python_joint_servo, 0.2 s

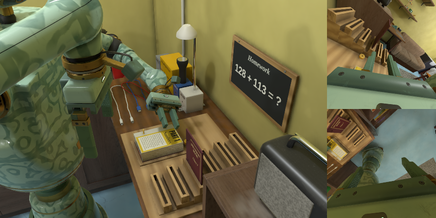R joints 145 60 -110 125 -97 119 -158, 322 -257 398, 0 0 -100, 0 -100 0, 110. L joints 30 55 -54 112 -66 28 -57, 421 96 141, 31 -92 -26, -83 -39 40, 32. Torso joints 393. Base. Camera 496 -683 738, -10 82 -56, 99 9 -5
right.servo_j([2.536, 1.047, -1.918, 2.185, -1.684, 2.082, -2.752])
right.gripper.move(0.110)
left.servo_j([0.527, 0.953, -0.948, 1.950, -1.152, 0.490, -0.988])
left.gripper.move(0.032)
torso.move(0.393)
base.move(0.000, 0.000, 0.000)

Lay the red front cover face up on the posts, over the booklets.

right.servo_j([2.538, 1.047, -1.917, 2.184, -1.683, 2.085, -2.754])
left.servo_j([0.654, 0.851, -1.077, 1.903, -1.358, 0.362, -0.939])
torso.move(0.392)
